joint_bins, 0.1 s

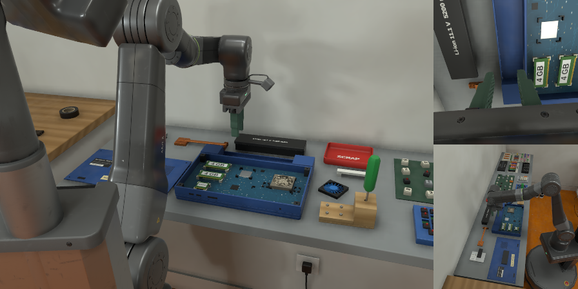R joints 18 33 71 1 76 91, 549 -219 929, 0 2 -100, -94 33 0, 32. Torso joints 326. Base. Camera -486 -192 1438, 88 3 -47, 0 -100 -5

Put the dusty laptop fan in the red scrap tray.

136 124 134 128 127 120 74 128 128 128 128
